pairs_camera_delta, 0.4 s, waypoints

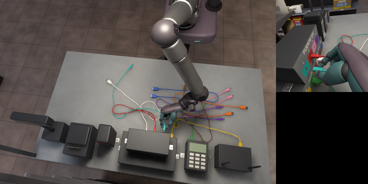R 134 169 1048, -19 90 38, -96 -26 13, 0, tips 17 36 124, 16 58 126, 7 45 63, -10 44 56, -22 42 50. Base. Camera 1950, -7 -40 -91

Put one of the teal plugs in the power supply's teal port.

position x=-1 y=+0 z=+0 rotation rx=+0.0 ry=-0.1 rz=-0.1 thumb thumb_x=+1 thumb_y=+16 thumb_z=-5 index index_x=+3 index_y=-17 index_z=-6 middle middle_x=+0 middle_y=+0 middle_z=+0 ring ring_x=+0 ring_y=+0 ring_z=+0 little little_x=+0 little_y=+0 little_z=+0 | base forward=+0 left=+0 turn_left=+0.0
